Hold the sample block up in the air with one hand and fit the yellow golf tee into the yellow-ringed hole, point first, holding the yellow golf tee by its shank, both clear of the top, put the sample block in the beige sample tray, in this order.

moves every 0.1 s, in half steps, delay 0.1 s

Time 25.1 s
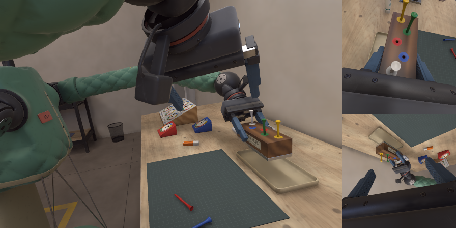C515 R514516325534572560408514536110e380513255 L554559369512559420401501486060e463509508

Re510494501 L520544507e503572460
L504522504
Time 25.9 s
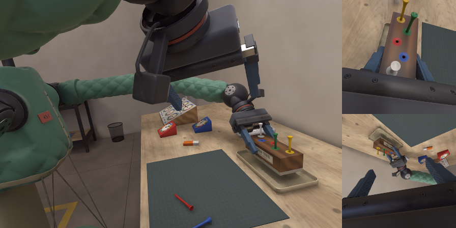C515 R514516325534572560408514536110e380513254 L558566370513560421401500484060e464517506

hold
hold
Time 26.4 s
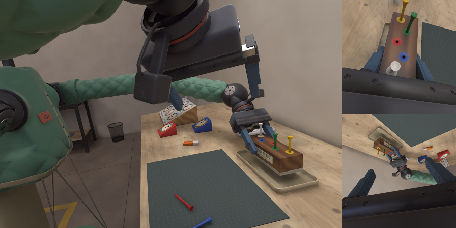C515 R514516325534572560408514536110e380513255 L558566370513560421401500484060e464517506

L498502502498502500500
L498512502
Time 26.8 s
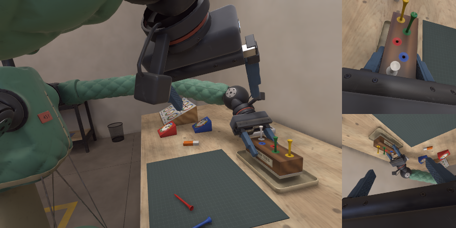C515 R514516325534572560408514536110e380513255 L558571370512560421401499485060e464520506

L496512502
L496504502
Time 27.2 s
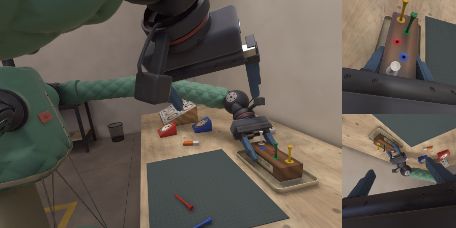C515 R514516325534572560408514536110e380513255 L558573370512560421401500485060e464521505

hold
L496494502498500500500
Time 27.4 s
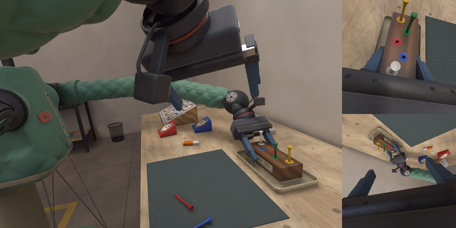C515 R514516325534572560408514536110e380513255 L558573370512560421401500485060e464521505

hold
hold
hold
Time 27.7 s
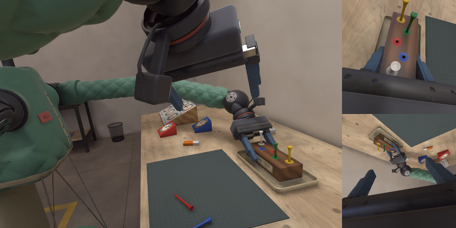C515 R514516325534572560408514536110e380513255 L558573370512560421401500485060e464521505

L496496502500500500514
hold
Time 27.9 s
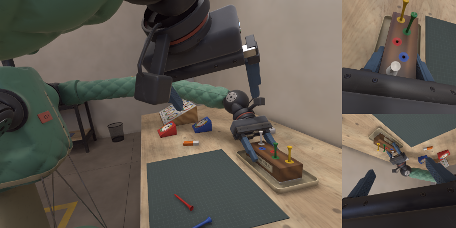C515 R514516325534572560408514536110e380513255 L558573370512560421401500485060e464521505

hold
hold
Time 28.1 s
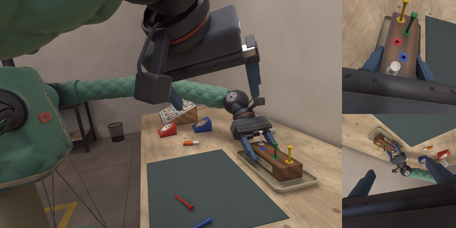C515 R514516325534572560408514536110e380513255 L558573370512560421401500485074e464521505

hold
R496496502 L496486506
L495472512498500500512
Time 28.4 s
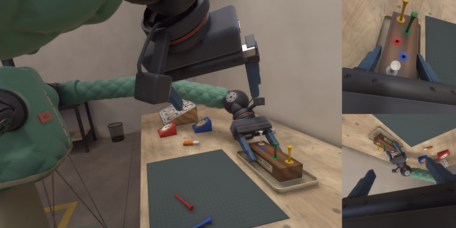C515 R514516325534572560408514536110e380513255 L558573370512560421401500485074e464521506

L490448527
L481428541500500500522
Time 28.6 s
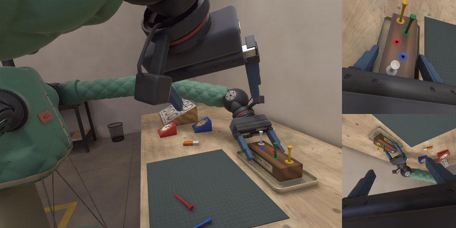C515 R514516325534572560408514536110e380513255 L557569371512560421401499485086e463519509

L475414552e497450542
L469412552500500500503
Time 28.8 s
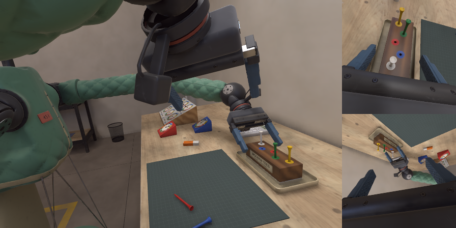C515 R514516325534572560408514536110e380513255 L555561376512560421401500485108e463512516

L473432540
L480454527
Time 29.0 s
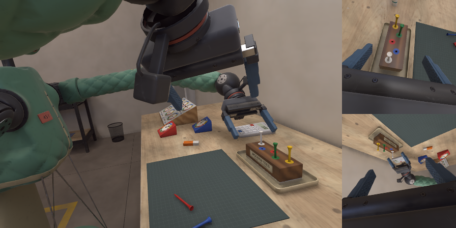C515 R514516325534572560408514536110e380513254 L552551382513560421401500484110e462506522

L489478513
L496488506
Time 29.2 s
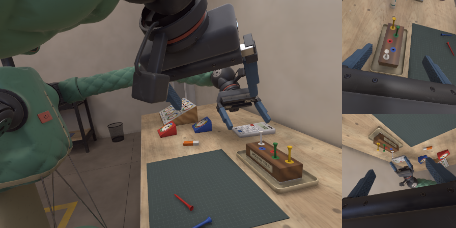C515 R514516325534572560408514536110e380513255 L551549383512560421401500484110e461504524

hold
hold
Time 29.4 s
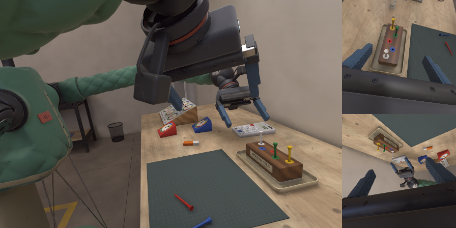C515 R514516325534572560408514536110e380513255 L551549384512560421401499485110e461504524

hold
hold
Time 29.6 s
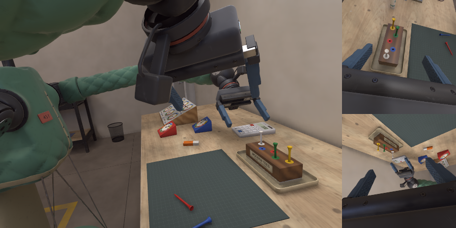C515 R514516325534572560408514536110e380513255 L551549384512560421401499485110e461504524

hold
hold
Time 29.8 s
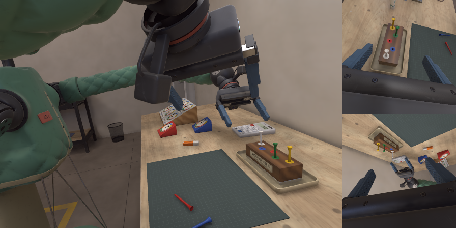C515 R514516325534572560408514536110e380513255 L551549384512560421401499485110e461504524

hold
hold
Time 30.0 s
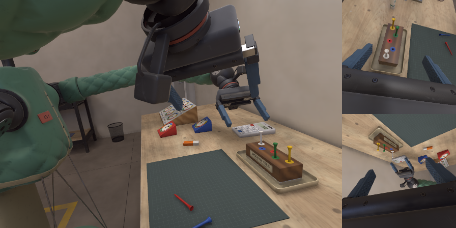C515 R514516325534572560408514536110e380513255 L551549384512560421401499485110e461504524

hold
hold
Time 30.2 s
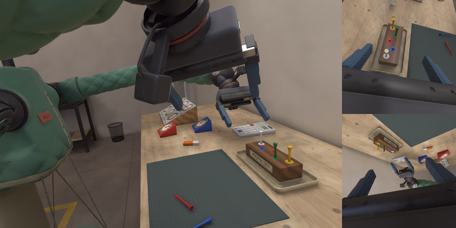C515 R514516325534572560408514536110e380513255 L551549384512560421401499485110e461504524

hold
hold
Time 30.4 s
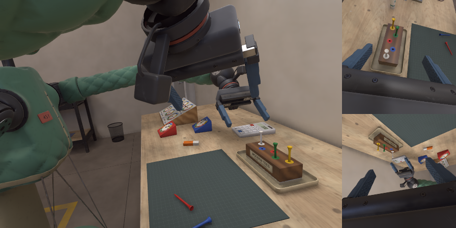C515 R514516325534572560408514536110e380513255 L551549384512560421401499485110e461504524

done
